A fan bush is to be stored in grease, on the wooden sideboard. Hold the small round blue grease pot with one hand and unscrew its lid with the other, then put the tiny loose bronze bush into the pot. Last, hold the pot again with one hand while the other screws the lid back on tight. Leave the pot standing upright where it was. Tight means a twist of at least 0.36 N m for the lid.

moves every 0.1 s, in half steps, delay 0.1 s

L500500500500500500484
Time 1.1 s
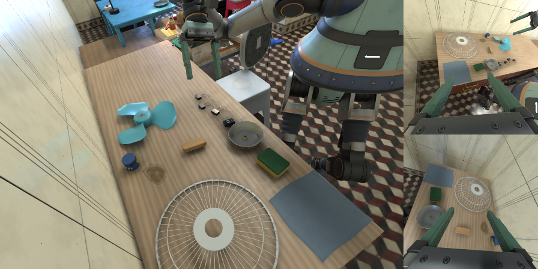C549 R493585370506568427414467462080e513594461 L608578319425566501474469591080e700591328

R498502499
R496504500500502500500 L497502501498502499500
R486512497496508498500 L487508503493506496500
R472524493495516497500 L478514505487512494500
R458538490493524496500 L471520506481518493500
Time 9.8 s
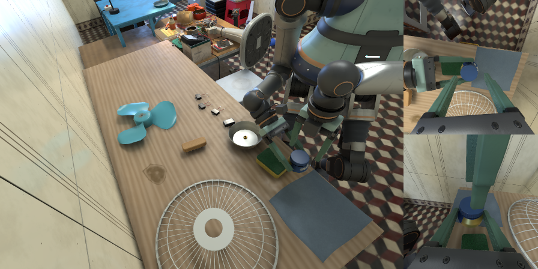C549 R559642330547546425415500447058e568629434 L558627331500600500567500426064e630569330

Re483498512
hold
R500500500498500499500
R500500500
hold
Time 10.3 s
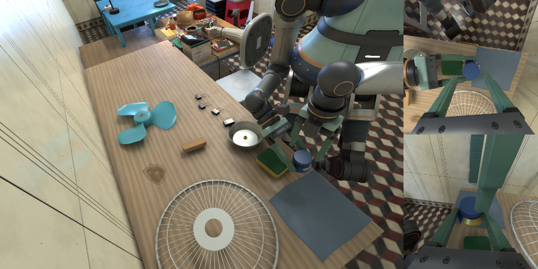C549 R559642329548545425416500446058e566628435 L558627331500600500567500426064e630569330

hold
L499502502
L499506502
L502516501
L504524502e504520502
L504532502
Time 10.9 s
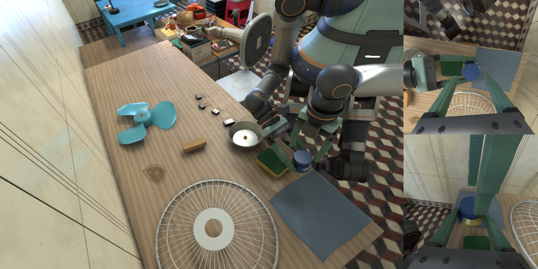C549 R559642329548545425416500446058e566628435 L558629331500600500567500426064e630570330

L504534502
L504526502
L502516501
L500508500
hold
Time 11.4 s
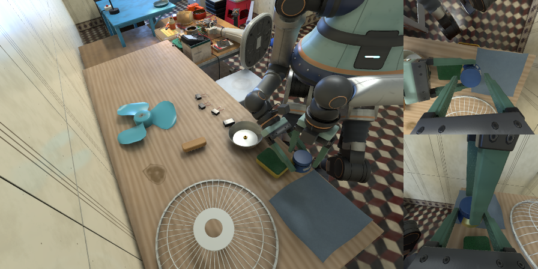C549 R559642329548545425416500446058e566629435 L559636331500600500567500426064e631575331

hold
L499500502500500500460
L500500500500500500460
L500500500500500500460
L500500500500500500460
L500500500500500500490
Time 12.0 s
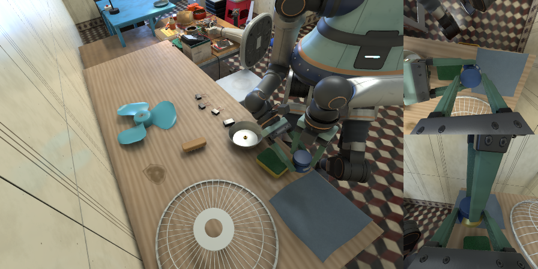C549 R559642329548545425416500446058e566629435 L559636332500600500567500426050e631575331

L500500500500500500490
L500500500500500500490
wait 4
L500500500500490500500
L500500500500474500500
L498500499500450500500
L500500500500428500500
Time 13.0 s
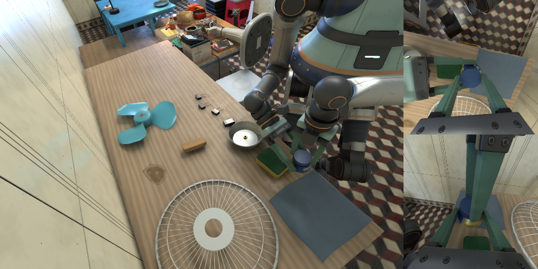C549 R559642329550545426417500445058e564629435 L559636332500600500579500438050e631575331

L500500500500408500500
L500500500501392498500e499514506
L500500500501388498500
L502500501501388498500
L502500501501388498500
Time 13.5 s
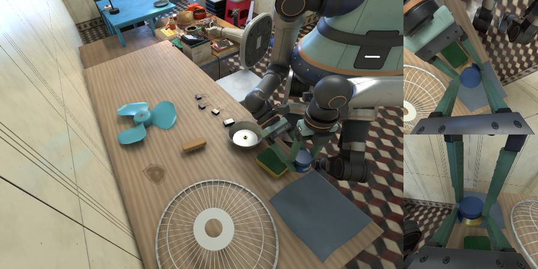C549 R559642329548545425416501446058e566628435 L559636332500600499596500529050e631578332

L502500501501388498500e498516508
L502500501501390498500
L502500501503390499500
L502500501503390499500
L502500501501386498500
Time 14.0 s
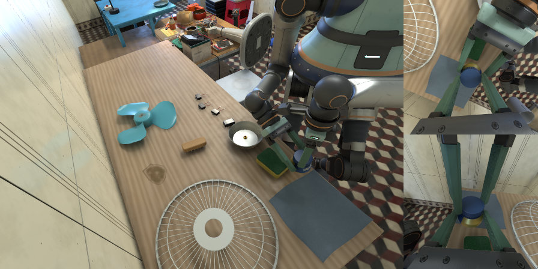C549 R559642330548545425416500446058e566628435 L559635331500600500534501594050e630581333

L502500501501390498500e498504504
L501500503503388499500e501496498
L501500503503388499500
L501500503501388498500
L499500502500390500500e502496496
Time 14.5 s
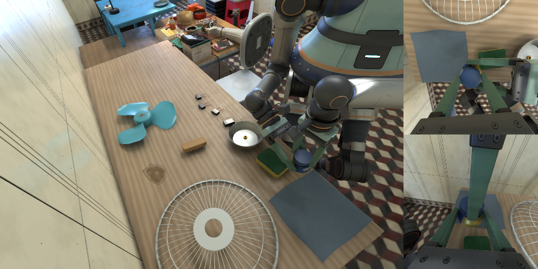C549 R559642330548546425416499446058e566628436 L559635331500600500436500577050e630582334

L499500502500390500500
L499500502500388500500e502496496
L501500503500388500500
L499498502500388500500
L499498502500392500500e504496497
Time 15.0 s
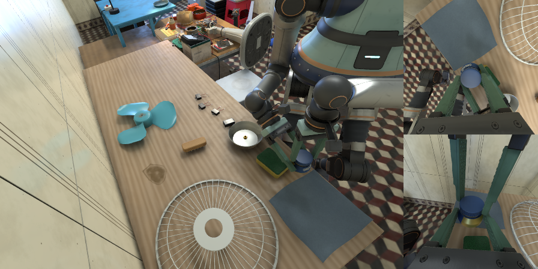C549 R559642330548545425416499446058e566629436 L559635331501600500401501484050e630581334

L499500502499404502500
L499500502499420502500
L499500502499442502500
L499500502499460502500
R500498500500500500500 L500494500500480500500
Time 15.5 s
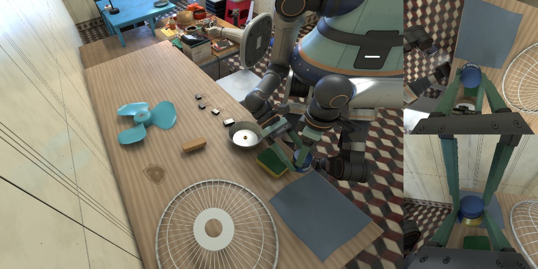C549 R559642330548545425416500446058e566628436 L559635331500600500438500422050e630582334

L499488502
L499490502
L500496500500500500500
hold
hold
L500494500
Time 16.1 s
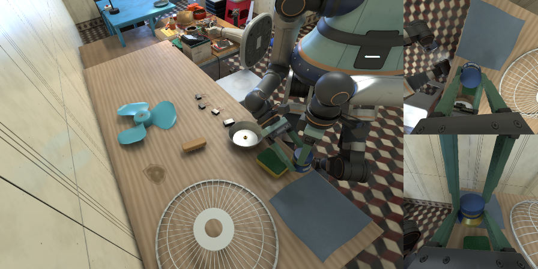C549 R559642329548545425416500446058e566628436 L559633332500600500443500418050e630582334

L500484500
R496500500500502500500 L500468500e499472488
R486500502500504500500 L500456500e499460484
R462502506501512498500 L500462500e499468488
R436502509501520498500 L500476500e501480494
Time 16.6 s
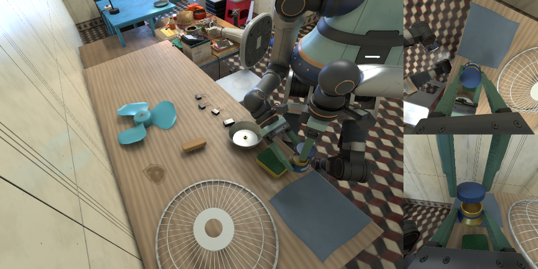C549 R557642330546545424414500448058e566628436 L559626332500600500443500418050e630577332

R411504510500528500500 L500490500e500486496
R395504511499534502500 Le501496498
R386504513500538500500
R386504515502538501500
R388504514502536501500
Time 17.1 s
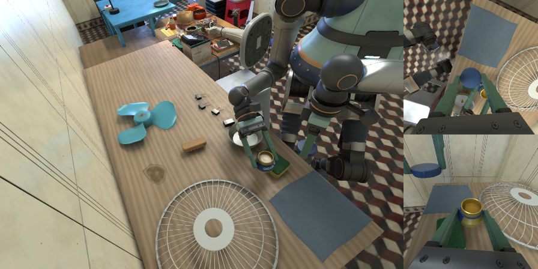C549 R527643333519546413402500479058e564628437 L559624332500600500443500418050e630574331

R386504515500538500500
R385504517500538500500
R385504517499538502500
R385502517499538502500
R385504517502538501500
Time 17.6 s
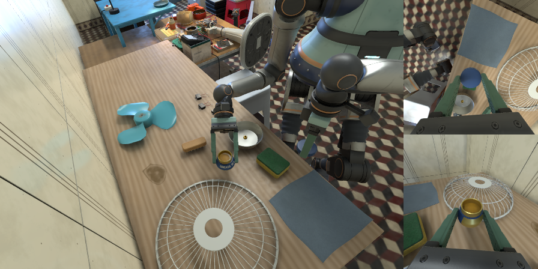C549 R499644338491545411400500510058e561629434 L559624332500600500443500418050e630574331

R387504518502536501500
R386504520500536500500
R387504520500536500500
R388502519502538501500
R387502520502538501500
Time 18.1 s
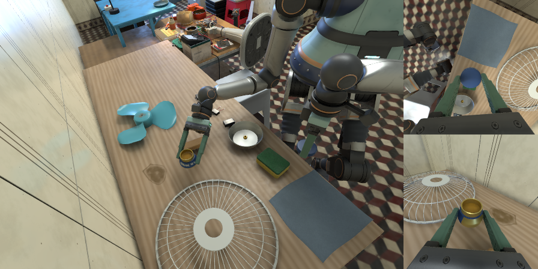C549 R468645343462545419410500543058e554630425 L559624332500600500443500418050e630574331

R389504521500536500500
R387504522500538500500
R389502521502538501500
R388502523501538503500e451480449
R388504523501536503500
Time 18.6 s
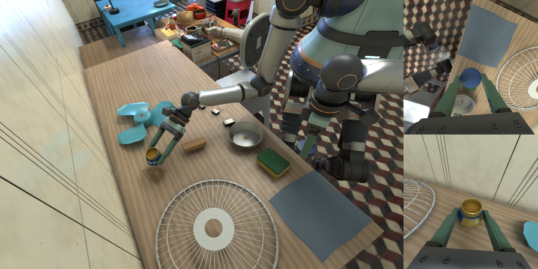C549 R434646350434545440432500574058e541627409 L559624332500600500443500418050e630574331

R397508523502534501500 L500500500
R410516520500530500500
R436536513500522500500
R462550508502514501500
R485550504
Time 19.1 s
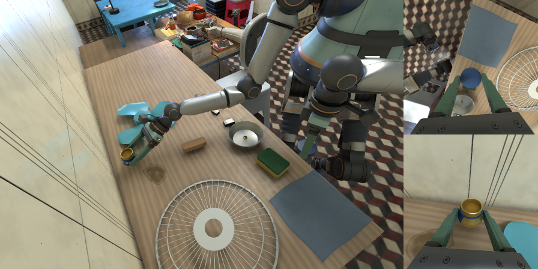C549 R414652354423545456451501587058e530620400 L559624332500600500443500418050e630574331

R496542503
R502524501500500500500
R500510500500500500522
R500502500
hold
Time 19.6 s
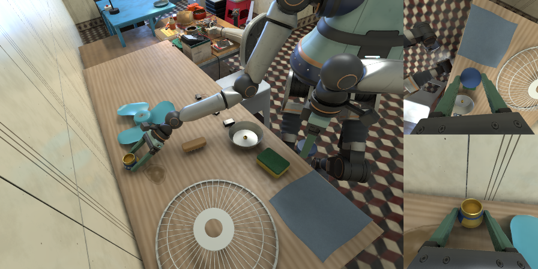C549 R413659354422545457452500588066e527619400 L559624332500600500443500418050e630574331

hold
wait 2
R502498501
R505490503
R513470506e520510501
R522452509
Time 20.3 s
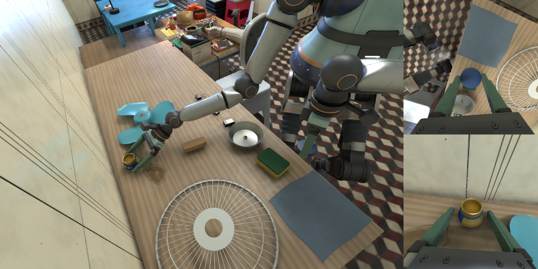C549 R413658355422545457452500588080e528619400 L559624332500600500443500418050e630574331

R538444514501496498500e546518492
R556448518501490498500e554524500
R578466523503482499500e562530528
R588484521504478497500e559530551
R559494511501484498500e533518552
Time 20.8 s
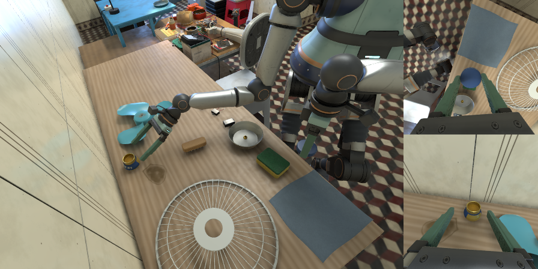C549 R429646360427547451444499583080e544627405 L559624332500600500443500418050e630574331

R521500502e506508543
R507502499500498500460e495504538
R543502508503488499460e521510544
R589502519504476497460
R612504526504470495467
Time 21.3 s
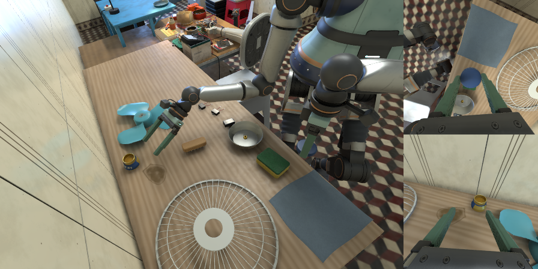C549 R441645362433549444436498576065e551629417 L559624332500600500443500418050e630574331

R613504524504470495500
R616504523504468495500
R617502524504468495500e561490579
R615502525505470498500e553480591
R614504527505470498500e542464614
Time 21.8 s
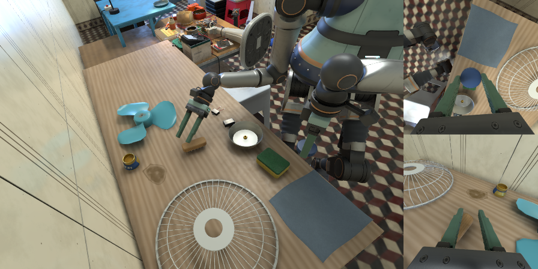C549 R472646369452554431417497556036e567628438 L559624332500600500443500418050e630574331

R614502527504468495500e528444629
R616502528504468495500e516428630
R617504529504468495500e516420617
R616504528504470495500e519422594
R610502525504470495500e519426574
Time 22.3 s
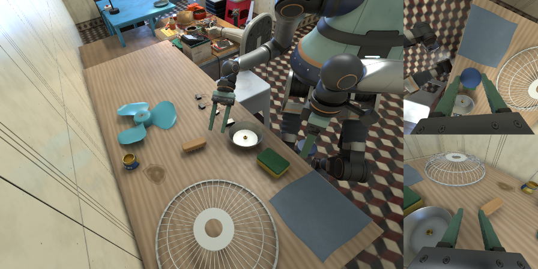C549 R500647375472558424405497532036e573614465 L559624332500600500443500418050e630574331

R606502525504472495500e521430557
R582502520502478496500
R552502512501486498500
R526500506501492498500
R510500503
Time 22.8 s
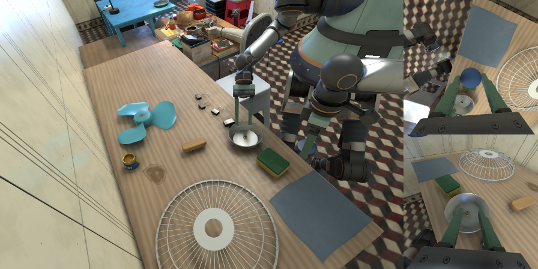C549 R524648381490561422401499512036e579598478 L559624332500600500443500418050e630574331

hold
hold
hold
R499502497500500500496
R498508495
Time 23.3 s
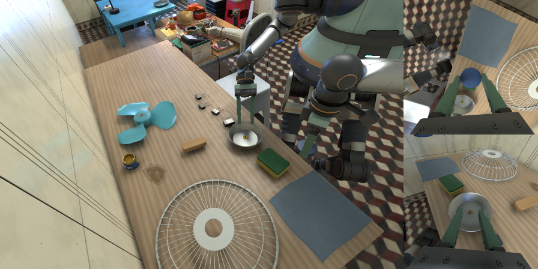C549 R525648381492562422401500510035e579597478 L559624332500600500443500418050e630574331

R498520486
R498532477
R497540474
R497542474
R498534481
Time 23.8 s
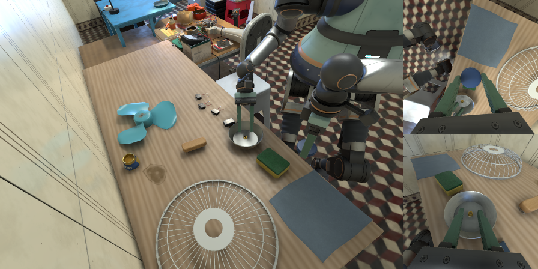C549 R524656375492562422401500510032e577604473 L559624332500600500443500418050e630574331

R499522488
R498510495
hold
hold
R502500501500498500468
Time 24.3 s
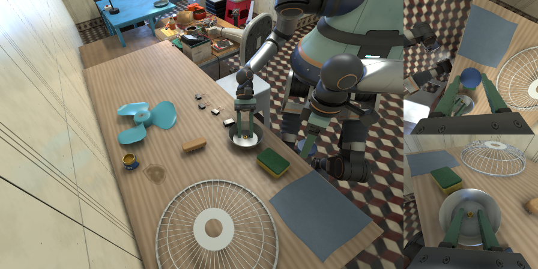C549 R524659374492562422401500510032e577606472 L559624332500600500443500418050e630574331

hold
R500502500500500500500
hold
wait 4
R500498500
R500490500
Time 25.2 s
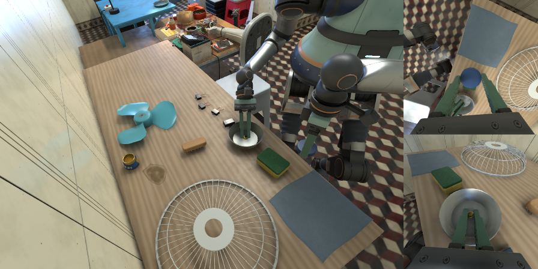C549 R524659374492561421400500510013e576606472 L559624332500600500443500418050e630574331

R498470499
R496452498
R487442498500504500500
R471442495500508500500
R443460490500516500500
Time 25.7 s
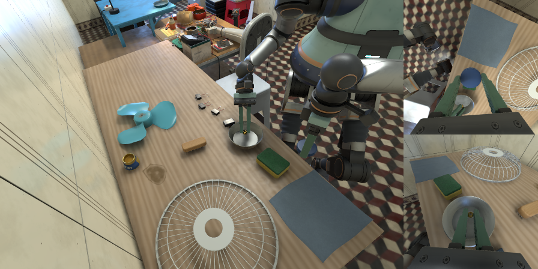C549 R523650374491562422401500511013e576605473 L559624332500600500443500418050e630574331

R418480486500522500500
R400494486500528500500
R392500485500530500500
R390504484500530500500
R388504483501532503500
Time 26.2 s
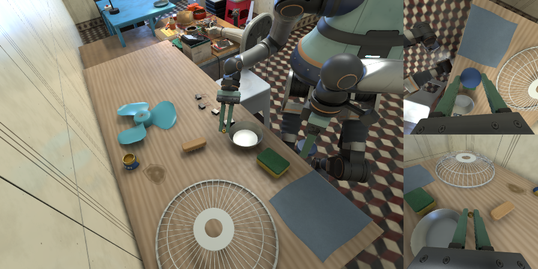C549 R501644370476562425405501531013e567615464 L559624332500600500443500418050e630574331

R390502484501532503500e460544427
R391500486502532501500e471548401
R391500486502530501500e478546378
R392502485500530500500e478534364
R392504485500532500500e467520372
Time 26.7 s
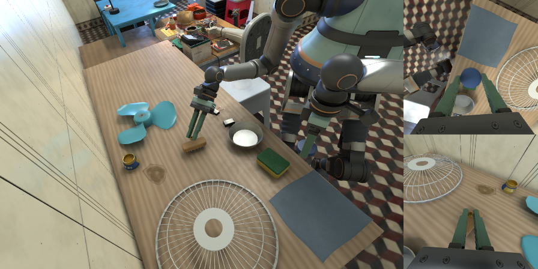C549 R467645366453561437420500560013e555629433 L559624332500600500443500418050e630574331

R393504486502532501500e460504382
R391502486501530503500e454492384
R392502485501530503500e451480391
R395500486502530501500e448470397
R403500488502528501500e450462406
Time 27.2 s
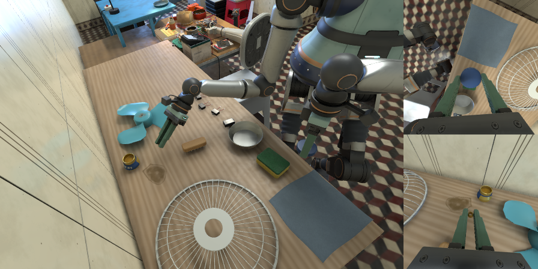C549 R438646362437561452440501580013e542625403 L559624332500600500443500418050e630574331

R430500492502522501500e463464430
R453500495502514501500e476474457
R476500499
R491500500501502503500
hold
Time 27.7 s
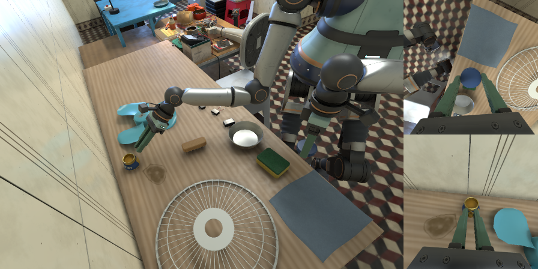C549 R424646361431562462452500588013e535620392 L559624332500600500443500418050e630574331

hold
hold
R496500498
R493500496
R478502489
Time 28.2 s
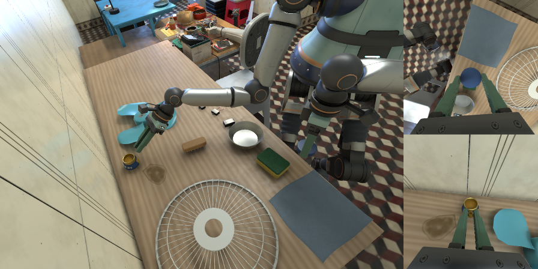C549 R423646360431561462452500588013e535620392 L559624332500600500443500418050e630574331

R467506481
R459510480
R459512480
R469512485
R484512492
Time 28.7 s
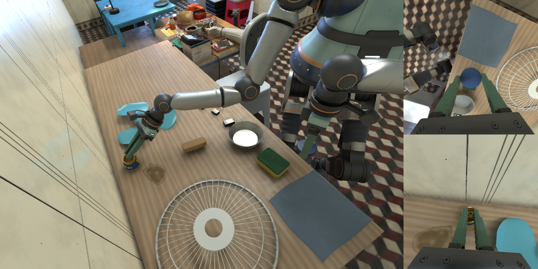C549 R413649355431561462452500588013e525614391 L559624332500600500443500418050e630574331

R495508497
R500504500500500500510
R500500500500500500504
hold
hold
hold
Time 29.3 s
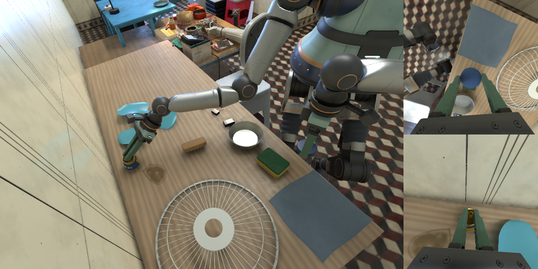C549 R413650355431561462452500588013e524613391 L559624332500600500443500418050e630574331

hold
hold
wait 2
R502496501
R504490502499500502500
R509486504498500504500
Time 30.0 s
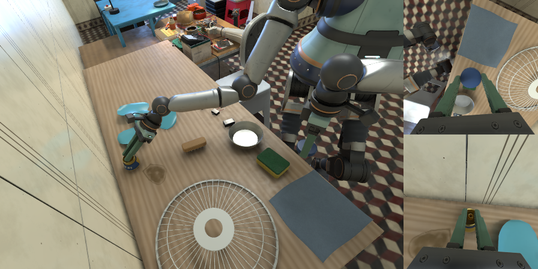C549 R413649355431561462452500588017e525614391 L559624332500600500443500418050e630574331

R516488508496500509500
R523490511491500513540
R528494516490500515540
R528494516492500516540
R521496512494500513540
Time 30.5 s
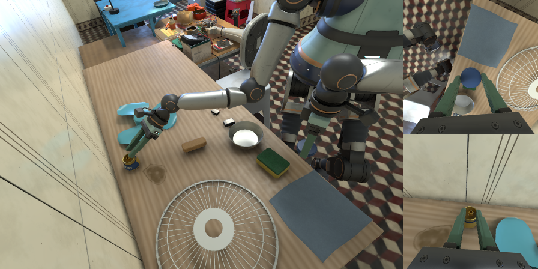C549 R418646358425551459452500588032e535620394 L559624332500600500443500418050e630574331

R513498509496500509540
R506500505497500505534
hold
hold
hold
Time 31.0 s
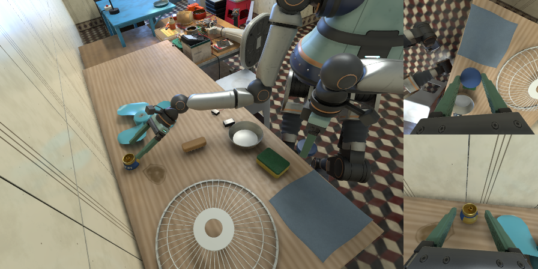C549 R421646359422545457452499588077e539622396 L559624332500600500443500418050e630574331

hold
R498502499
R497506496
R490516493
R483528489e479494507
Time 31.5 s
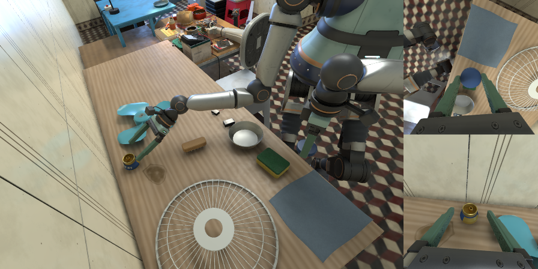C549 R420647359422545457452499588080e538622396 L559624332500600500443500418050e630574331

R475538488e471492510
R473544487e465488507
R476542486e464486505
R479534488
R486524493
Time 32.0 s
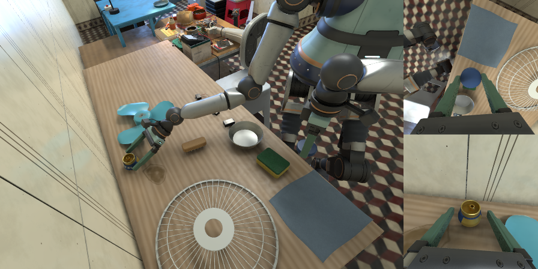C549 R414657355422545457452500588080e530620398 L559624332500600500443500418050e630574331

R493516496
R498508499
hold
hold
R500500500500500500460
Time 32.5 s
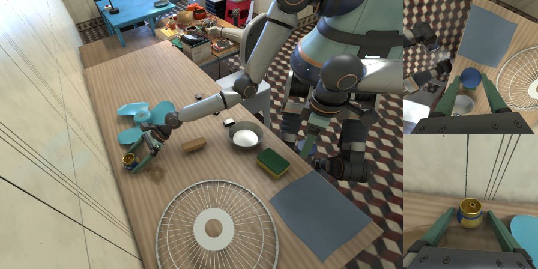C549 R412660355422545457452500588080e527618398 L559624332500600500443500418050e630574331

R500500500500500500460
R498502499500500500460
R498502499500500500460
R500500500500500500460
R500500500500500500490
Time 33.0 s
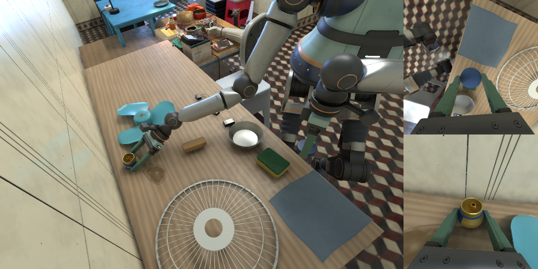C549 R412660354422545457452500588058e527618398 L559624332500600500443500418050e630574331

R500500500500500500490
R500500500500500500490
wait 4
R500496500
R500486500
R501464498
R505446498
R523438494500494500500
R545442491500484500500
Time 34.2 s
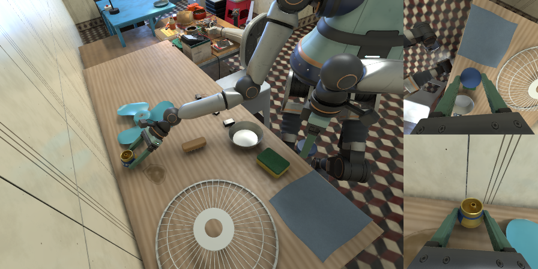C549 R413652354422545457451500587058e531619395 L559624332500600500443500418050e630574331

R573462482498474499500e544532533
R596482476498468499500e553536551
R613496475500462500500e558534555
R617496475499460502500e558528555
R619498476497460501500e553522555
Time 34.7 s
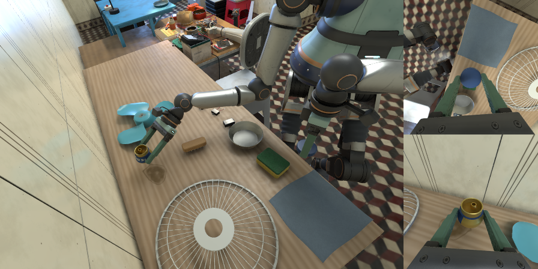C549 R434645350434546440432500574058e542626404 L559624332500600500443500418050e630574331

R619498476498460499500
R621500475500460500500
R619498476500460500500
R618498478498460499500
R620498479498460499500
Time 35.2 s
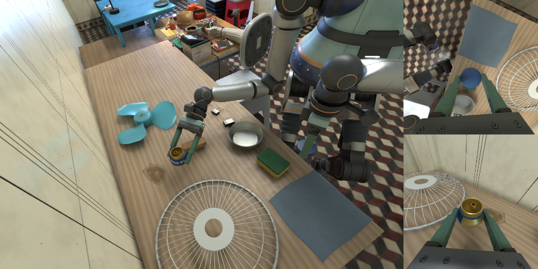C549 R469644343463546419409499541058e558630419 L559624332500600500443500418050e630574331

R620500479498460499500
R620498479498460499500
R621498479500460500500e516496548
R618498482500460500500e504494555
R620498483498460499500e507494541
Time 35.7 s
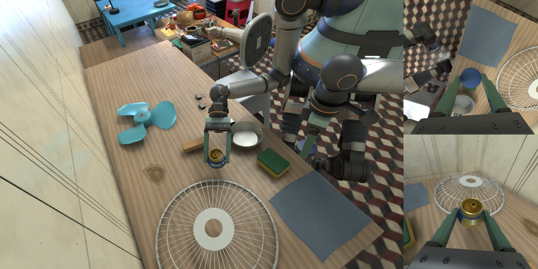C549 R499644337491546411400499510058e564630427 L559624332500600500443500418050e630574331

R620498483498460499500
R622498484501460498500
R619498485500462500500e498496521
R619498485500462500500e487496527
R616498486500462500500
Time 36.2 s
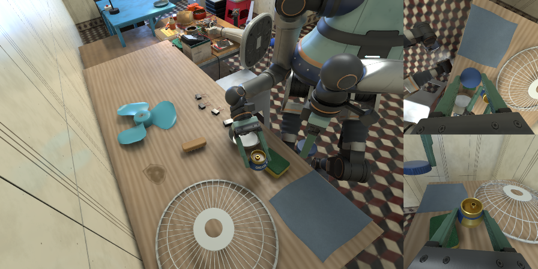C549 R531643333524546414404500473058e566629435 L559624332500600500443500418050e630574331

R606498488498466499500
R590498489498472499500
R562498492501482498500
R536498495500490500500
R514498498500496500500
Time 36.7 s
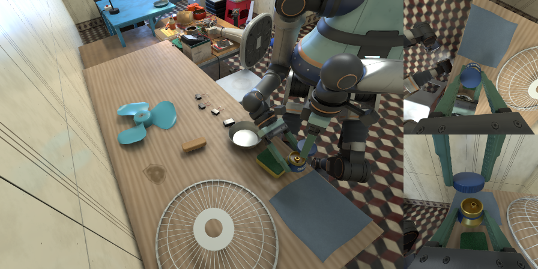C549 R558643329547546424415500447058e566629435 L559624332500600500443500418050e630574331

R504500500
hold
hold
hold
L500504500
L500508500
